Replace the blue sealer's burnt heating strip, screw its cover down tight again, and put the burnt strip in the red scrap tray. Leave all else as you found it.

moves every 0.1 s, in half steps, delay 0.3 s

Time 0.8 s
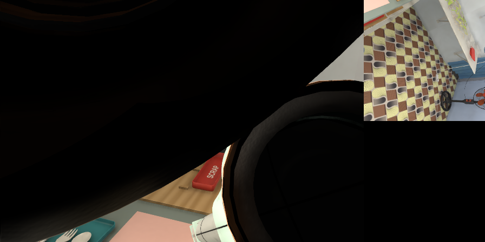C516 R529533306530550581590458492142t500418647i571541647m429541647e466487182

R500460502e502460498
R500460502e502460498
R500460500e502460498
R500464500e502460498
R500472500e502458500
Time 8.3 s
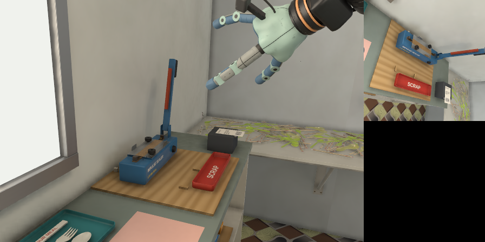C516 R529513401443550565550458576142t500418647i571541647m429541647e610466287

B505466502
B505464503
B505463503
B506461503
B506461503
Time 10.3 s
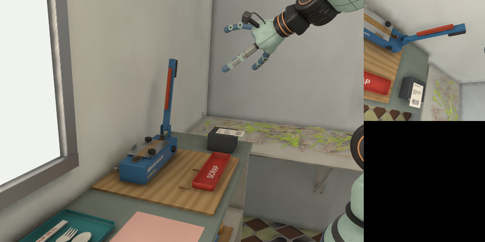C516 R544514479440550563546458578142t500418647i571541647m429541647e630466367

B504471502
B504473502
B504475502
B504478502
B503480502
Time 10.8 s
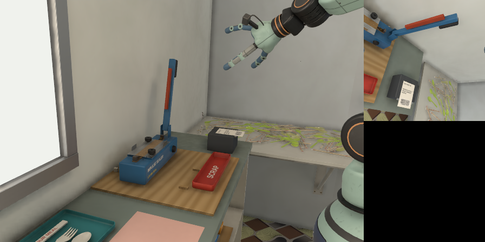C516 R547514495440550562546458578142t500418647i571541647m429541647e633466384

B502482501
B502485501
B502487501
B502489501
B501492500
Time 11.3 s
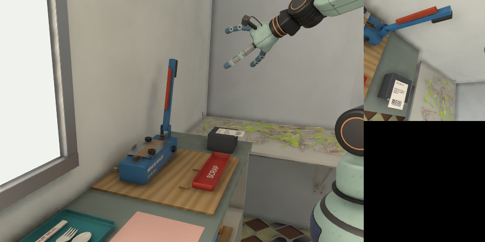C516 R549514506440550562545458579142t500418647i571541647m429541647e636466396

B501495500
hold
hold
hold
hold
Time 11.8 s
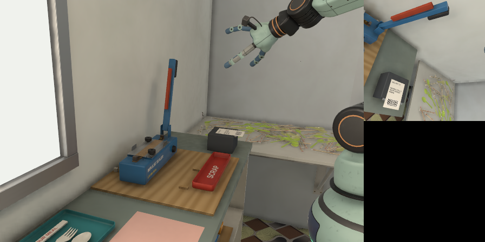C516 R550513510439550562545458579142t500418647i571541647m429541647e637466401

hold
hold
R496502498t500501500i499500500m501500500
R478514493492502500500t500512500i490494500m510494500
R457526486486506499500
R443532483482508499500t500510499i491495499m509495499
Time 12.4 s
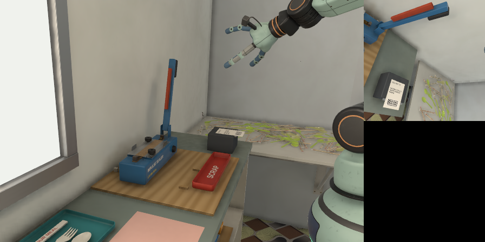C516 R550514510439550562545458579142t500418647i571541647m429541647e637466401

R441530481478510501500t500507499i491495499m509495499
R445530481476510499500t500506500i490494500m510495500
R433538478470516498500t500506500i490494500m510494500
R415550473458522496500t500506500i489494500m511494500
R405556471452528493500t500507500i490494500m510494500
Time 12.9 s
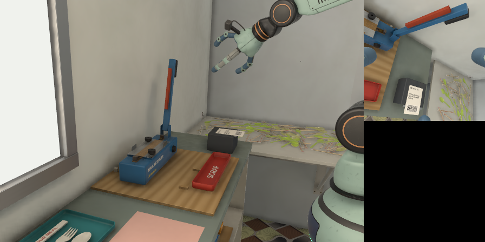C516 R538521506444560557550470581115t500433646i556533646m444533646e638462414

R405556471452532491500t500508500i490494500m510494500
R411552471454534492500t500508500i490494500m510494500
R415550473456534490500t500509500i490494500m510494500
R413554473457536488500t500509500i490494500m510494500
R415558475459536486500t500511500i490494500m510494500
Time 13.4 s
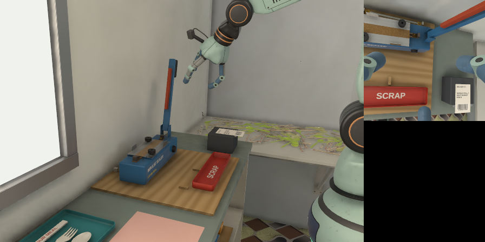C516 R516535498461582541568496573085t500444646i541524647m459524647e618459435

R413564473461538484500t500512500i491495500m509495500
R411572473465540480500t500512500i495498500m504497500
R417580476469536480500t500512500i497498500m503498500
R431584480475530485500t500501500i497498499m503498499
R453582487483522489500t500504499i491495498m509495498
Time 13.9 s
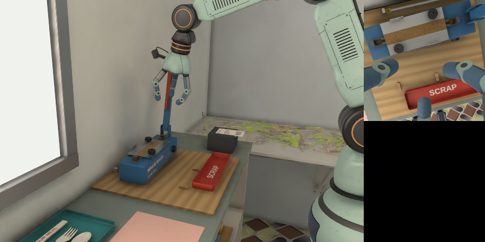C516 R493551490485598516590507543052t500460647i527516647m473516647e585467448

R472576493490514493500t500502500i498499500m502499500
R488564495494506496500t500507498i495497498m505497498
R496548498t500503500i504502501m496502501
R500530500
Rt500500501
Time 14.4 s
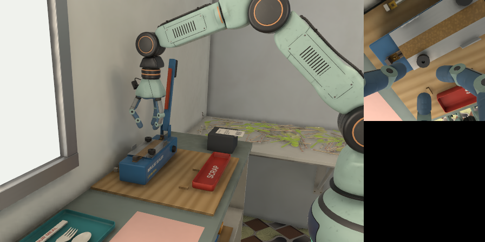C516 R480572485500600500598500522038t500469646i521512646m478512646e559485457

hold
hold
hold
hold
hold
hold
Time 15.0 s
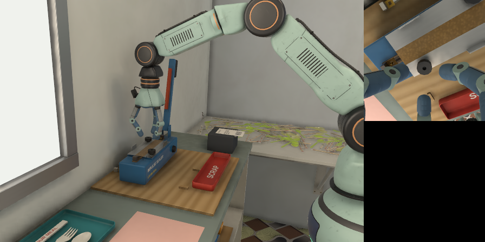C516 R480578485500600500598500522041t500471646i525514646m475514646e557488458

R504518496t500501499i498499499m503499499
R509538490t500505499i493496498m507496498
R509548488502500500500t500501500i498499500m502499500
R506548492t500504499i494497498m506497498
R504542496t500500501i500500501m500500501
R502532500t500504499i494497498m506497498
R500518500t500499501i503502501m497502501
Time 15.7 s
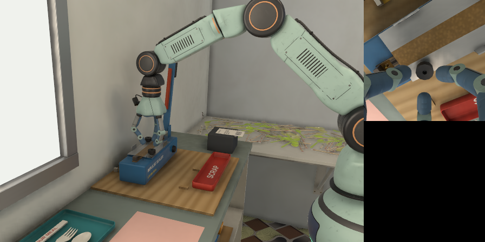C516 R481586483500600500598500522033t500474646i521512646m479512646e557488457

Ri504502501m496502501
Ri505503502
hold
Rt500504500i497498500m503498500
hold
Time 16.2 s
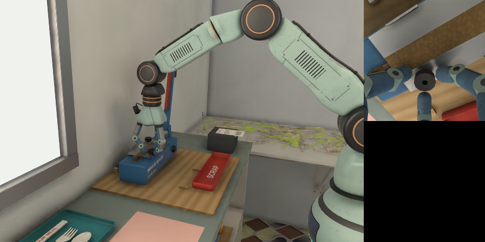C516 R481591483500600501598500522033t500475646i521512646m479512646e555490458

R500500500500498500500t500504500i496497500m504498500
R500500500500492500500t500504500i496498500m503498500
R500500500500484500500t500504500i496498500m503498500
R500500500500466500500t500504500i496498500m504498500
R500500500500444500500t500499500i501500500
R500500500500416498500t500502499i497498498m502499499
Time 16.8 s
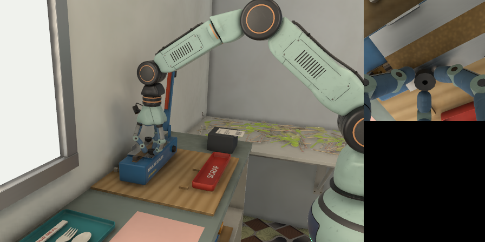C516 R481591483500600501597500524026t500479646i519511647m481511646e555490458

R500500500500394498500t500506497i492494495m507497496
R500500500500386498500t500511495i486491492m512494493
R500500500502382500500t500512495i485489492m514493493
R500498500502382500500m514494493
R500498500500386498500i487490493
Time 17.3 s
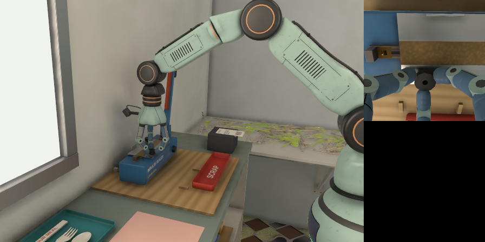C516 R481591483500600500565500576022t500481646i517511646m483508646e555490458

R500500500500384498500
R500500500502384498500
R500498500502384498500
R498500500500384498500
R498500500500384498500
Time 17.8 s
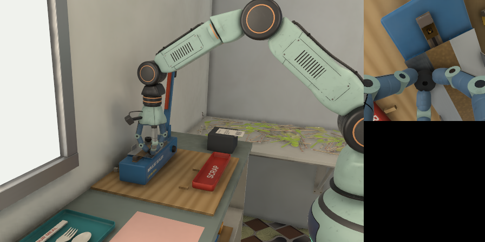C516 R481591483500600500463500593020t500483646i516510646m484508646e555490458

R500498500502384498500
R500500500502384498500
R498500498500382498500
R500500498500384498500
R500500498502384498500
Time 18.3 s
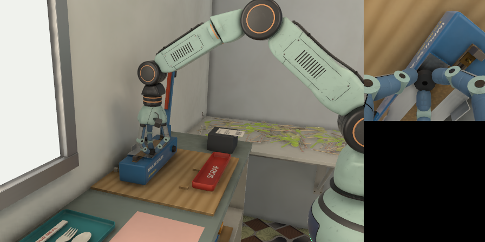C516 R481591483500600501401500512020t500483646i516510646m484508646e555490458

R500500498502382498500
R500500498500382498500
R500500498500384498500
R500500498502386498500
R500500498502382498500
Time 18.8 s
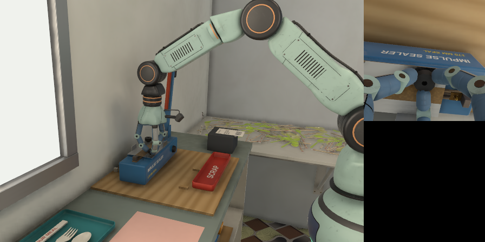C516 R481591483500600501443500418020t500482646i515510646m484508646e555490458

R500500498500384498500
R500500500500386498500
R502500500500394498500
R502500498500432500500
R500500500500472500500
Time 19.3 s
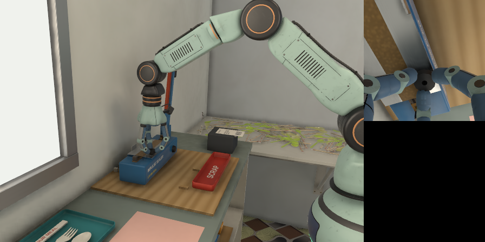C516 R481591483500600501547501412020t500482646i516509646m484508645e555490458

hold
Rt500510496i490492495m512496495
R502500500500502500500t500506497i494495497m507498497
R502500500500506500500t500502499i498498499m502499499
R500500500500516500500t500499500i500501500m499500500
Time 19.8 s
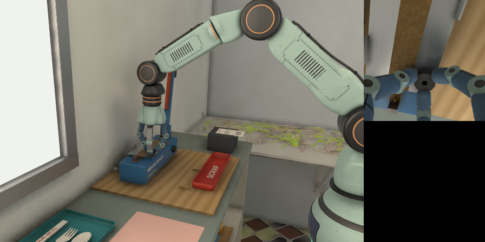C516 R481591483500600500585500447020t500482646i516509646m484508645e555490458

R500498500500552502500t500497500i502502500m497501500
R500500500500590502500t500498500m498501500
R500500500498608502500
R500500500498612502500
R500500500500612502500t500499500
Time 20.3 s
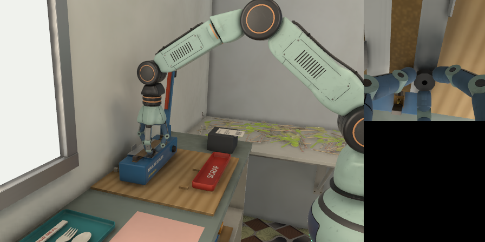C516 R481591483500600501573501432024t500480647i518510646m483509646e555490458

R500500500500614500500i501500500m499501500
R500500500498614502500
R500500500498614502500t500499500
R500500500498612502500m499501501
R500500500500612502500
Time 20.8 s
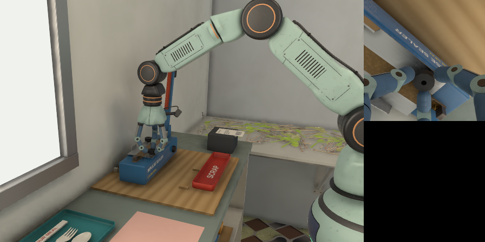C516 R481591483500600501480501402027t500478647i519511646m481510646e555490457

R500500500500612500500
R500500500498614502500
R500500500498612502500
R500500500500614502500
R500500500500612502500
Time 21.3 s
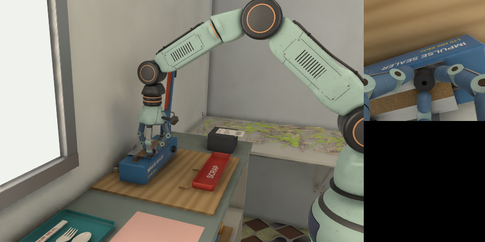C516 R481591483500600501405500469029t500477647i519511646m480511647e555490457

R500500500498612502500
R500500500498612502500
R500500500500612502500
R500500500500612502500
R500500500498614502500
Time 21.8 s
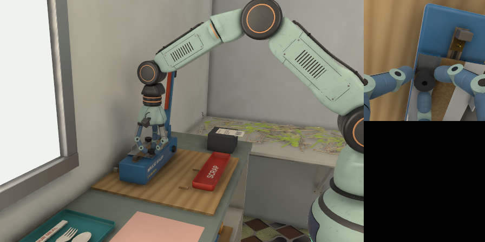C516 R481591483500600501426499567029t500477647i519511646m480511647e555490458

R500500500498612502500
R500500500500612502500
R500500500500612502500
R500500500500612502500
R500500500498614502500
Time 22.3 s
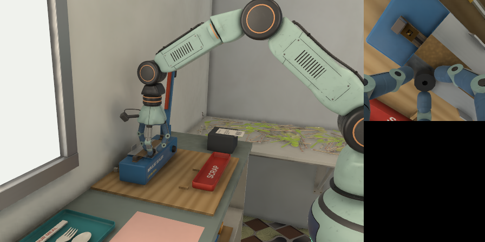C516 R481591483500600500522500598029t500477647i519511646m480511647e555490458

R500500500498606502500
R500500500500564500500
R500500500500524500500
R500500500500504500500
hold
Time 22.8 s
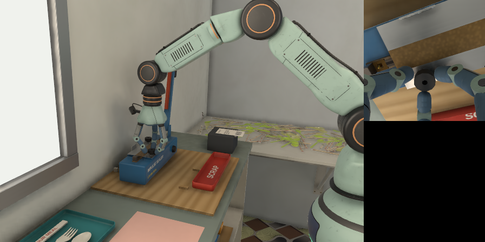C516 R481591483499600500595500532029t500477647i519511646m480511647e555490458

hold
R500500500500496500500t500505500i496498500m505497500
R500500500500484500500
R500500500500448500500t500505500i496498500m505497500
R500500500502410498500t500500499i501500500m505497500
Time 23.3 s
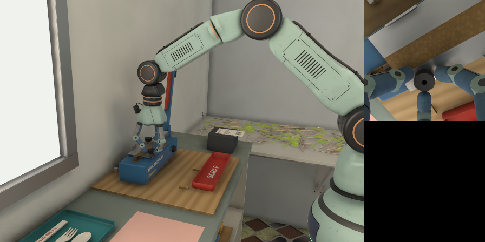C516 R481591483500600500598500521029t500477647i519511646m480511647e555490458

R500500500502390498500t500504498i495496498m506497497
R500500500500386498500t500509496i490493494m512495493
R500500500500388498500t500513494i484490491m516493490
R500500500500388498500t500512495
R500498500500386498500i486490492m515494492
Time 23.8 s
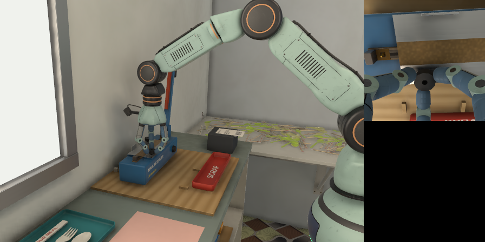C516 R481591483500600501570500572022t500481646i517511647m484508648e555490457

R500498500500388500500
R498500500502386500500m516494492
R498500500502388498500
R498498500502388498500
R498500500500388498500
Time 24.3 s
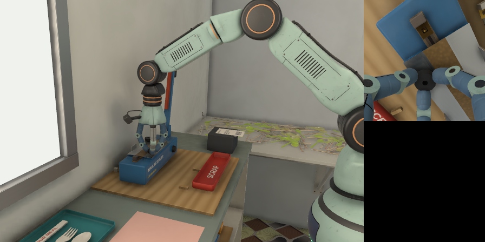C516 R482591483500600500472500596020t500483646i516510646m484508646e555490458

R498500498500386498500
R498500498502386498500
R500500498502386498500
R500500498500388498500
R500500498500390498500
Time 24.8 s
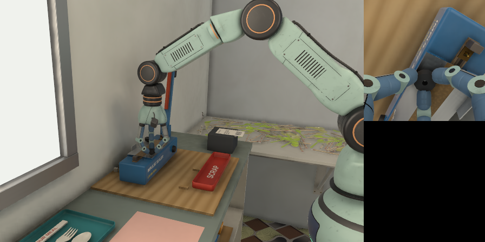C516 R481591483500600500403500524019t500482646i516510646m484508646e555490458

R500500498500386498500
R500500498502386498500
R500500498502386498500
R500500498500388498500
R500500498500388498500
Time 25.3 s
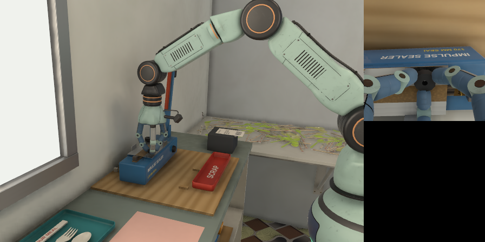C516 R481591483500600500431500428019t500482646i516510646m484508646e555490458

R502500498502388498500
R502500498502388498500
R502500500500388498500
R502500500500394498500
R502500500500432500500
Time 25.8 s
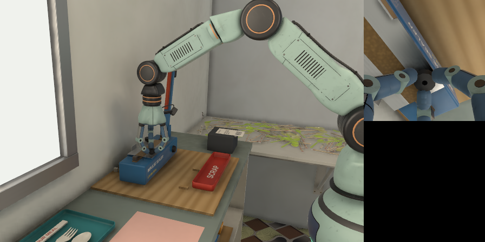C516 R481591483500600501528501404019t500482646i516509646m485508646e555490458

R502500500500476500500i487490492m516495492
hold
hold
R500500500500506500500t500508496i489493494m512496494
R500498500500516500500t500503499i496498499m504498499
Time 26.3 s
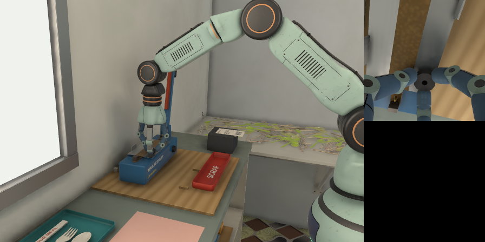C516 R481591483499600500585501447019t500482646i516509646m485508646e555490458

R500498500500552500500t500499500i500501500m499500500
R500498500500592502500t500497500i502502500m497501500
R502500500500610502500t500497500
R500500500498612502500
R500500500498610502500m499500500
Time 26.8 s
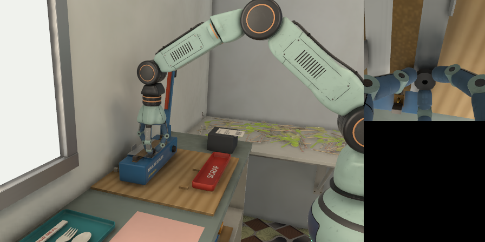C516 R481591483500600501574501433022t500481647i518509647m485509647e555490457

R500500502498612502500m498501500
R500500500500612502500
R500500500500614500500t500499500i500501500
R500500500498612502500
R500500500498614502500
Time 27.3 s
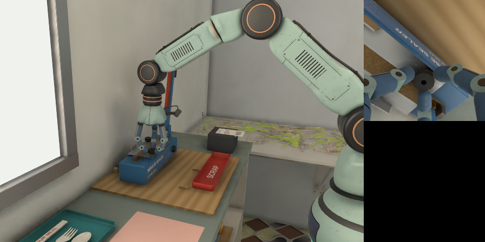C516 R481591483499600500480500402027t500478647i519510646m482510646e555490458

R500500500498614502500
R500500500500612502500
R500500500500614502500
R500500500498614502500
R500500500498612502500
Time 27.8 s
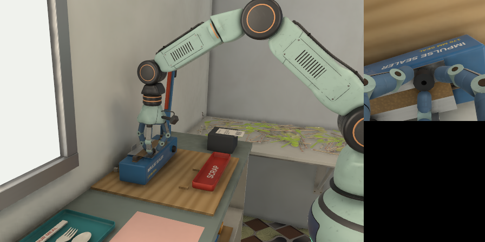C516 R481591483500600500405500468028t500477647i519511646m481511646e555490458

R500500500498612502500
R500500500500612502500
R500500500500612502500
R500500500498612502500
R500500500498612502500
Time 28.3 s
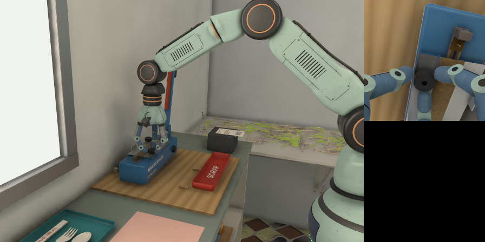C516 R481591483499600500426499567028t500477647i519511646m481511646e555490458

R500500500500612502500
R500500500500612502500
R500500500498612502500
R500500500498612502500
R500500500500614502500
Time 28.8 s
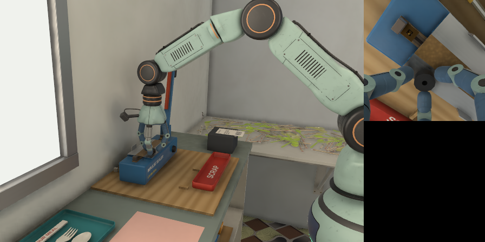C516 R481591483500600501522499598028t500477647i519511646m481511646e555490457

R500500500500606502500
R500500500500566500500
R500500500500524500500
hold
R500500500500500500500
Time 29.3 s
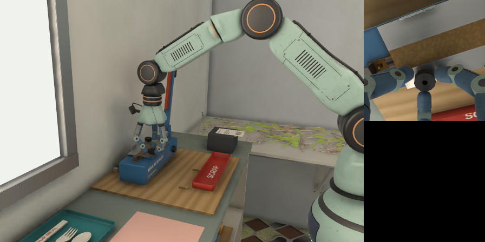C516 R481591483499600501595500532028t500477647i519511646m481511646e555490457

Rt500505500i497498500m504498500
R500500500500496500500
R500500500500484500500t500505500i497498500m504498500
R500500500500448500500t500501500i501500500m504497500
R500500500500410498500t500504498i495497498m505497498
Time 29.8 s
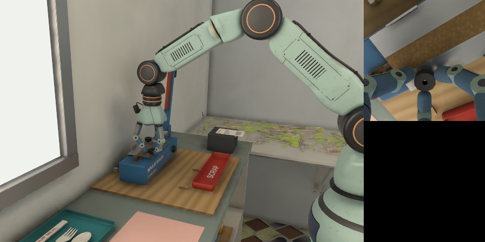C516 R481591483500600501598500522025t500480647i518511646m482510646e555490457

R500500500500392498500t500509496i490493495m511494494
R500500500500386498500t500511495i486491493m514494492
R500500500502388498500t500512494i486491492m515493491
R500500500502386498500t500511495
R500498500500386498500
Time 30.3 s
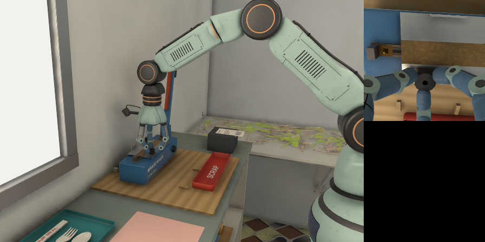C516 R481591483500600500562500578020t500482646i516510646m484508647e555490458

R498498500500386498500
R498500500500388498500i487491493
R498500500500386498500
R500498500500386500500i488491493m516494492
R500498500502384500500
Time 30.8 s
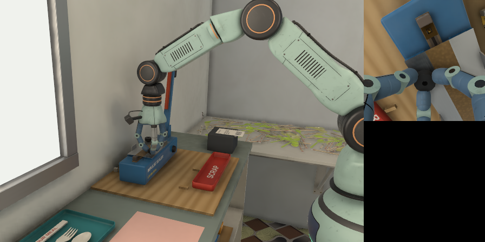C516 R481591483500600501463499593020t500483646i515510646m484508646e555490458

R498500500502388498500
R498500500502386498500
R498500500500386498500
R498500498500386498500
R498500498502388498500
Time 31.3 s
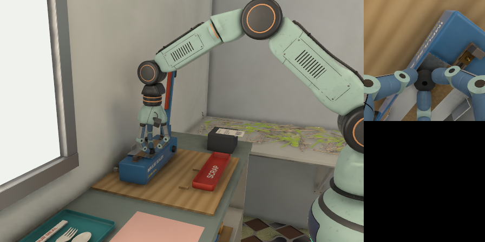C516 R481591483500600501401500514020t500482646i516509646m484508646e555490458

R498500498502388498500
R500500498500386498500
R500500498500388498500
R500500498500388498500
R500500498502388498500
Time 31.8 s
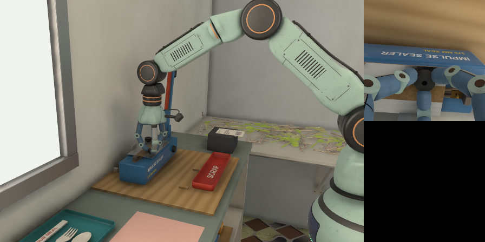C516 R481591483500600501439500421020t500482646i516509646m484508646e555490458

R500500498502388498500
R500500498500388498500
R500500500500388498500
R500500500500396500500
R500500498500434500500
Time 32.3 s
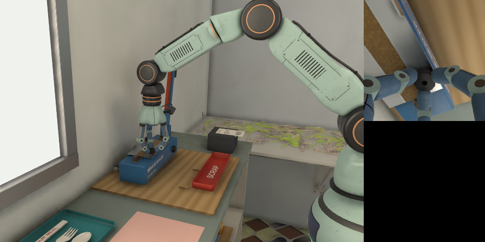C516 R481591483500600501539501408020t500482646i516509646m485508646e555490457

R500500500500476500500
hold
hold
R500498500500506500500t500509496i490494495m511495495
R500498500500516500500t500503499i496498499m504498499
